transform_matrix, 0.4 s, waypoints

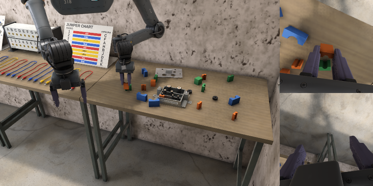R 565 -80 259, 0 0 -100, 0 -100 0, 94. L 225 175 113, 0 -1 -100, -36 -93 1, 28. Base. Camera 1351 55 775, -83 14 -55, 19 98 -3
right matrix: 1.000 0.000 0.000 0.565 0.000 -1.000 0.000 -0.080 0.000 0.000 -1.000 0.259; gripper: 0.094
left matrix: 0.933 -0.359 0.001 0.225 -0.359 -0.933 -0.006 0.175 0.003 0.005 -1.000 0.113; gripper: 0.028
base: 0.000 0.000 0.000

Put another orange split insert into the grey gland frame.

left matrix: 0.881 -0.474 0.002 0.298 -0.474 -0.881 0.001 0.323 0.001 -0.002 -1.000 0.116; gripper: 0.001
